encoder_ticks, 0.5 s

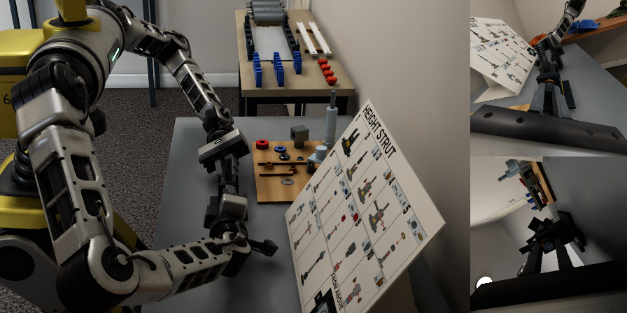R joints 30 56 -72 106 -20 40 -16, 322 -50 58, 1 100 -7, -24 -7 -97, 26. L joints 44 58 -88 113 -13 23 -153, 325 36 55, 10 -97 -20, -87 1 -49, 16. Torso joints 334. Base. Camera 308 -1038 669, 3 89 -46, 100 -3 0
2390,2681,1234,3250,1818,2499,1870,26,2545,2706,1047,3335,1896,2307,310,16,334,0,0,2048

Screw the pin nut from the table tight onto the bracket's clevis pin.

2318,2662,1332,3249,1728,2521,1455,26,2748,2661,850,3273,1971,2410,788,0,335,0,0,2048
